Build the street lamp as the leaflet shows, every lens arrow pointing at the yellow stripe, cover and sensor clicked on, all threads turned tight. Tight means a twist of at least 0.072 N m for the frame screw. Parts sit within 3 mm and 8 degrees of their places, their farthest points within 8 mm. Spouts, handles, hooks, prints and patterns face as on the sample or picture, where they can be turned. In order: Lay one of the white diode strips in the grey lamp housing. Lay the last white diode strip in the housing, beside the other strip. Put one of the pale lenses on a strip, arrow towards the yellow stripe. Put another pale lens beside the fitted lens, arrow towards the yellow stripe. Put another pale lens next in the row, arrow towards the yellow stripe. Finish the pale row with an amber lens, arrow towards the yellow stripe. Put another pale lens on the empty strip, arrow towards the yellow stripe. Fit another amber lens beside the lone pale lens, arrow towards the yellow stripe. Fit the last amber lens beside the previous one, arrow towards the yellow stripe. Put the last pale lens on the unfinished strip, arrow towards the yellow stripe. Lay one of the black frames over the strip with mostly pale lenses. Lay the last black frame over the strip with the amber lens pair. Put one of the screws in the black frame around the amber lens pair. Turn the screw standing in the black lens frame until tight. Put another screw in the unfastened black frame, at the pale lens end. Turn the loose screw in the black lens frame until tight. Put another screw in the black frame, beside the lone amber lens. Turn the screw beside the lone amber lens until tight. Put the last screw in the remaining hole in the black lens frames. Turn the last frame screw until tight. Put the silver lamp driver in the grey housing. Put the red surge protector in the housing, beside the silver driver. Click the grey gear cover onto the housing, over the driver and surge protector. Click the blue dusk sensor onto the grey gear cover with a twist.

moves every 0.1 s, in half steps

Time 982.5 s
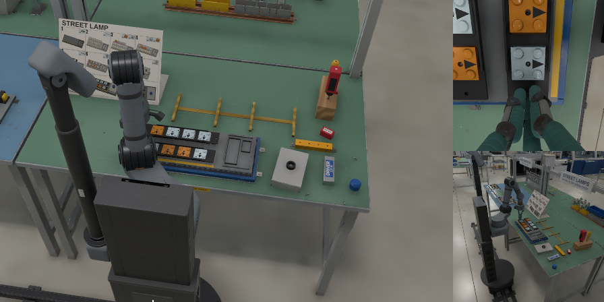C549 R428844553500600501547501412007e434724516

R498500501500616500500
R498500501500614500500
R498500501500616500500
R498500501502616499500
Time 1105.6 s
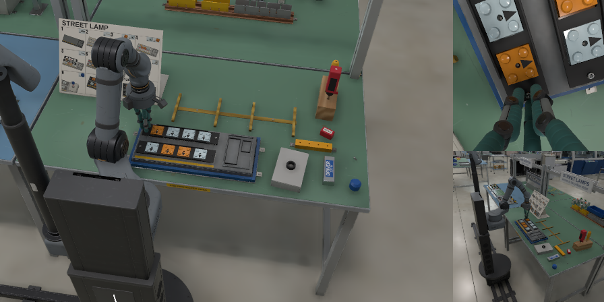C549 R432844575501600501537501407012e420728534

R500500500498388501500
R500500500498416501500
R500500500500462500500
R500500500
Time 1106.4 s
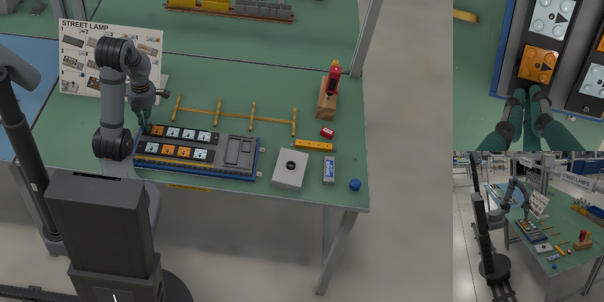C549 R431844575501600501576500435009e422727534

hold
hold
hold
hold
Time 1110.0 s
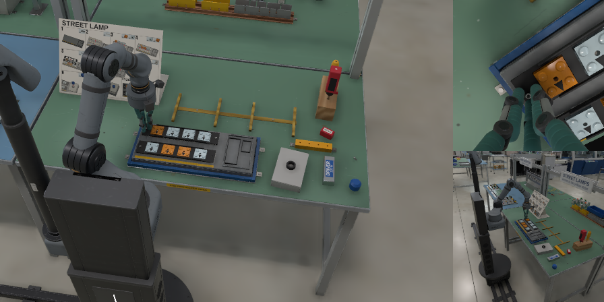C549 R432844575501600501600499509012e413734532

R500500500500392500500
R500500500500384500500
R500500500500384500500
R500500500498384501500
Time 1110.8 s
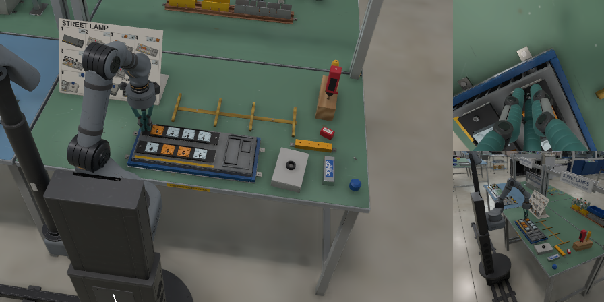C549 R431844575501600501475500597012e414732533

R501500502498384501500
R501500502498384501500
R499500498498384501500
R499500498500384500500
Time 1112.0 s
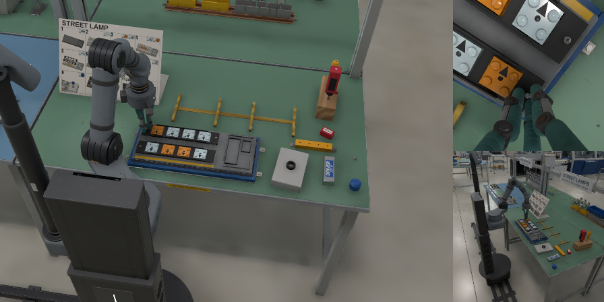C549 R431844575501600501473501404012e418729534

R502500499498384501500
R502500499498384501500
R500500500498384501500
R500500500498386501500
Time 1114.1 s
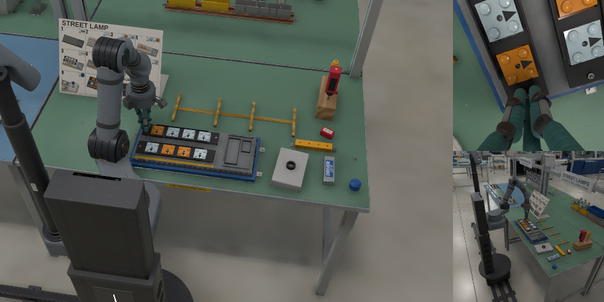C549 R432844575501600500517500401007e421728535

R500500500502616499500e482506497
R500500500500616500500
R500500500500614500500
R500500500502614499500
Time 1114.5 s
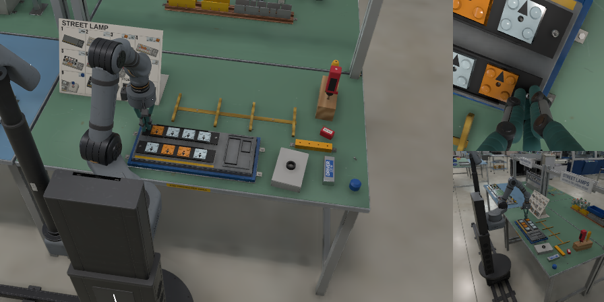C549 R432844575501600500436501423007e418729534

R500500500502616499500
R500500500502616499500
R500500500500614500500
R500500500500616500500
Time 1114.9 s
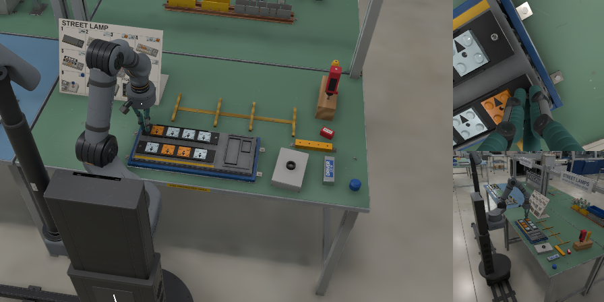C549 R432844575501600500400501500007e416730534

R500500500502616499500
R500500500502616499500
R500500500502616499500
R500500500500614500500
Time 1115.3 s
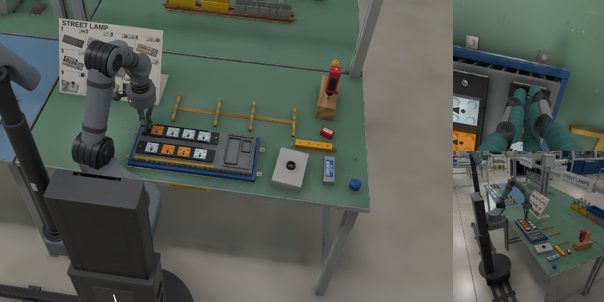C549 R432844575501600501436500576007e415731533

R500500500500614500500
R500500500502616499500
R500500500501616497500e490510495
R500500500499616498500
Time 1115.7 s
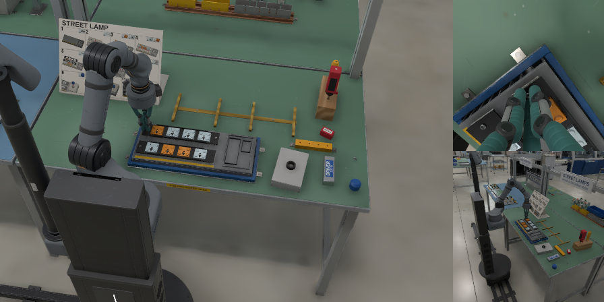C549 R432844575501600501517499599007e414732533

R500500500500616500500
R500500500502616499500
R500500500502616499500
R500500500500614500500
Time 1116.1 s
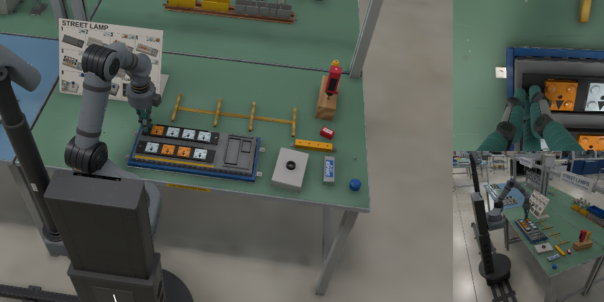C549 R432844575501600501586499551007e413733532

R500500500500614500510
R500500500499586498505
R500500500499540498500
R498502501500478500500
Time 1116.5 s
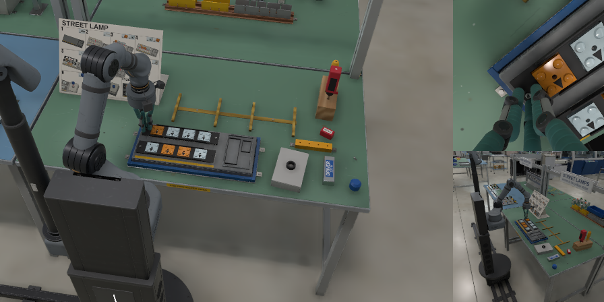C549 R432844575501600500600499493012e413734532

R500500500500422500500
R500500500500394500500
R500500500498386501500
R501500502498384501500e501500502
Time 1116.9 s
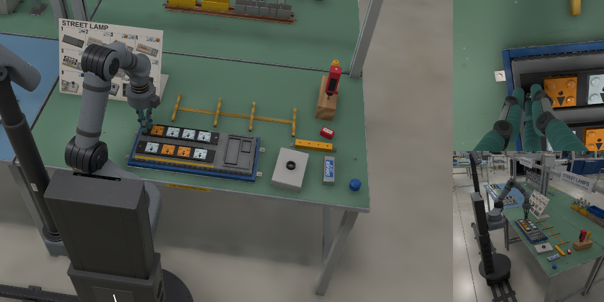C549 R431844575501600501581499558012e413733532

R500500500498384501500
R499500498500384500500
R502500499501384502500
R500500500499384503500
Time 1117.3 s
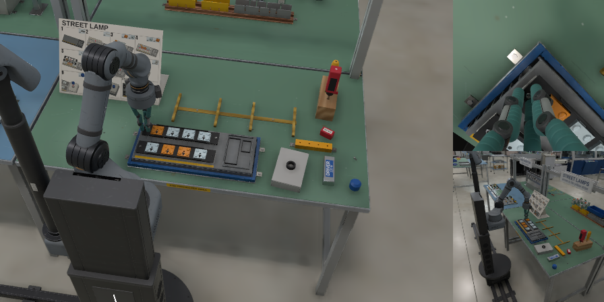C549 R432844575501600501508499600012e414732532

R501500502498384501500
R500500500500384500500
R500500500500386500500
R500500500498386501500
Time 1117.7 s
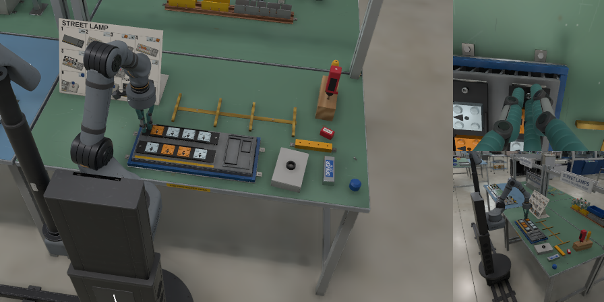C549 R432844575501600501429500570012e415731533

R500500500498384501500
R500500500498384501500
R500500500498384501500
R500500500499384503500
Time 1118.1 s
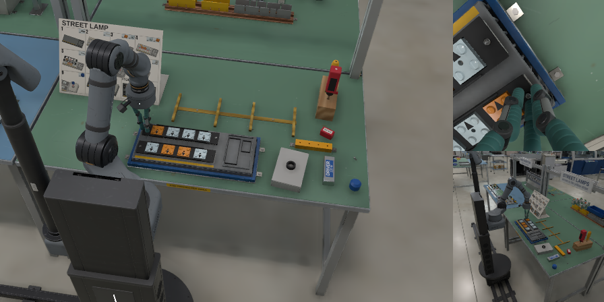C549 R432844575501600500400501491012e416730534

R500500500501384502500e504498499
R500500500500386500500
R499500498500386500500
R500500500498384501500
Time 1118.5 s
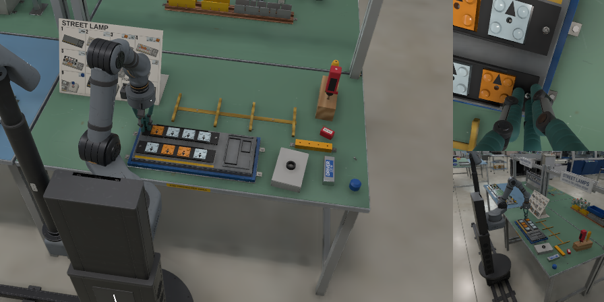C549 R431844575501600501443501418012e418729534

R503500501498384501500
R500500500498384501500
R500500500500384500500
R500500500500386500500
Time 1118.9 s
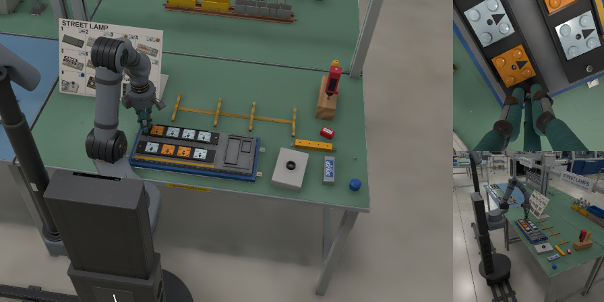C549 R431844575501600501526500404012e420728535

R500500500498386501500
R500500500498414501500
R502500499500462500500
hold
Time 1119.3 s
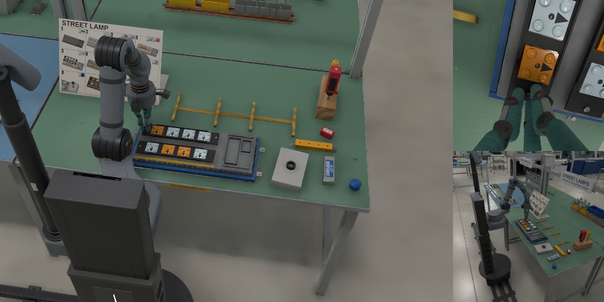C549 R432844575501600500576499435012e422727535

hold
R498500501500500500488
hold
hold
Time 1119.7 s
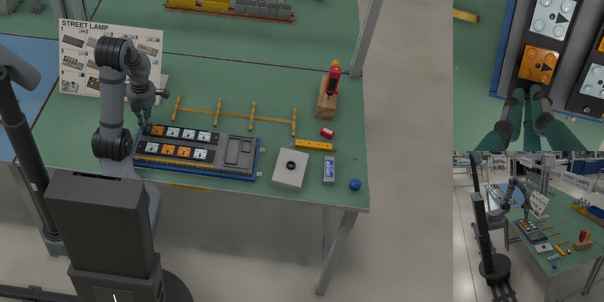C549 R431844575501600501576499435009e422727535

R500500500
hold
hold
hold
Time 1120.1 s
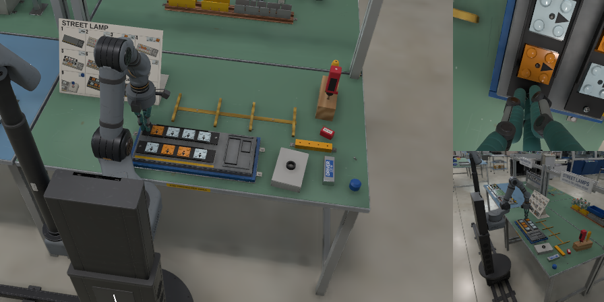C549 R431844575501600501576499435008e422727535

R500500500500530500500
R500500500500578500500e487504498
R500500500502608499500
R500500500502614499500
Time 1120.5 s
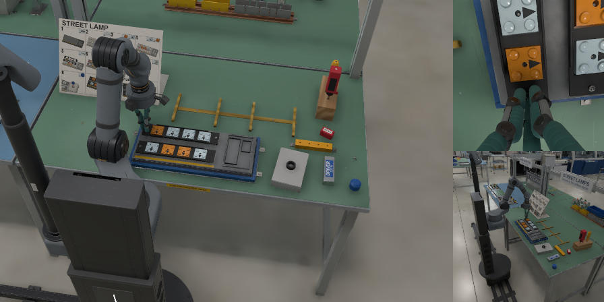C549 R432844575501600500537500407007e420728535

R500500500502614499500
R500500500501616502500
R500500500501616502500
R500500500502616499500
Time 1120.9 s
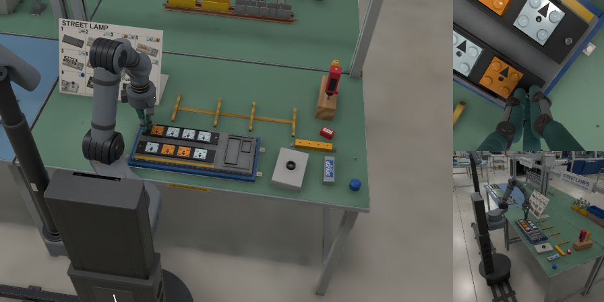C549 R432844575500600500453500412007e419729534

R500500500501614497500
R500500500500614500500
R500500500500616500500
R500500500502616499500
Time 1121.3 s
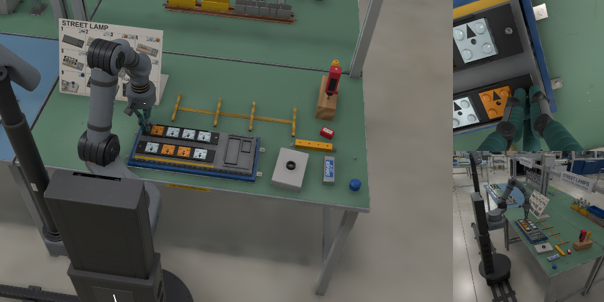C549 R432844575501600500402501479007e417730534

R500500500502616499500
R500500500502616499500
R500500500500616500500e488510495
R500500500500614500500
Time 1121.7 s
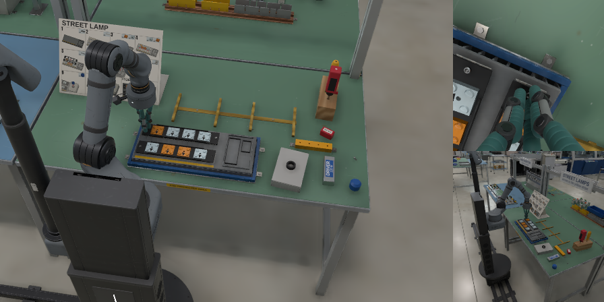C549 R432844575501600500415500552007e415731533

R500500500502614499500
R500500500502616499500
R500500500500616500500
R500500500500616500500
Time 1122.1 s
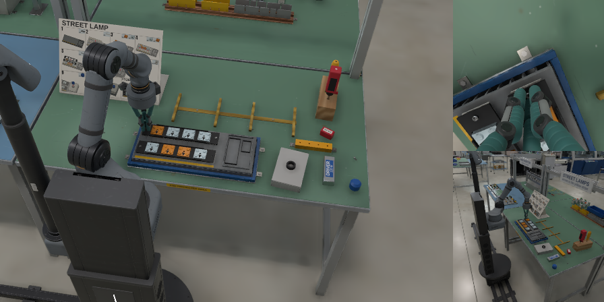C549 R432845575500600501485499599007e414732533

R500500500500616500500
R500500500499616498500
R500500500499616498500
R500500500502614499500
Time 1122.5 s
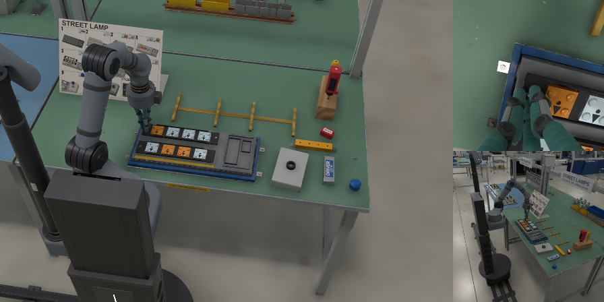C549 R432845575501600500574499568007e413733532

R500500500502614499500
R500500500502614499510
R500500500500586500505
R500500500500540500500
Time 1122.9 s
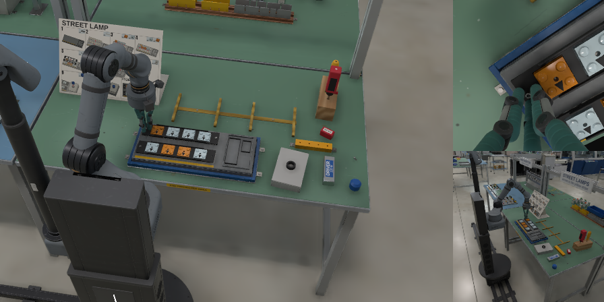C549 R432844575501600501600499496015e413734532

R500500500500480500500
R500500500500422500500
R500500500500392500500
R500500500498384501500e501500502
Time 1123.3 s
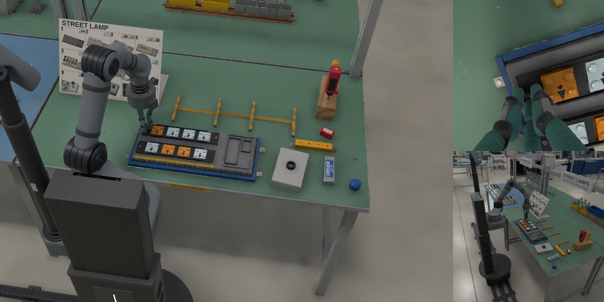C549 R432845575501600501592499539012e413733532

R501500502498384501500
R498500501500384500500
R500500500500384500500
R502498499500384500500
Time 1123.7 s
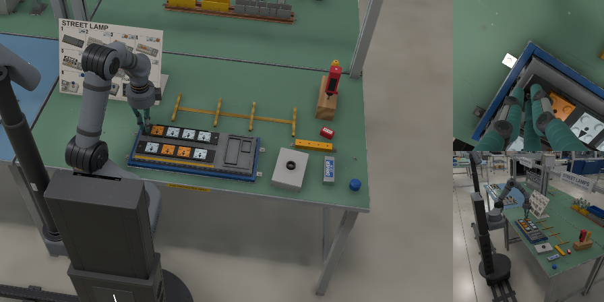C549 R432844575501600501529499596012e413733532

R500500500498384501500
R500500500498384501500
R500500500498384501500
R500500500499384503500
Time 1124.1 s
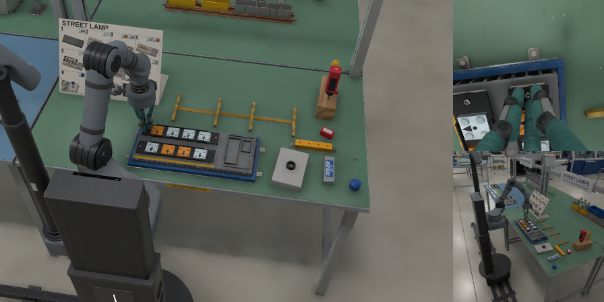C549 R432844575501600500445500584012e415731533

R500500500499384503500
R500500500500384500500
R500500500500384500500
R500500500498384501500e503500501
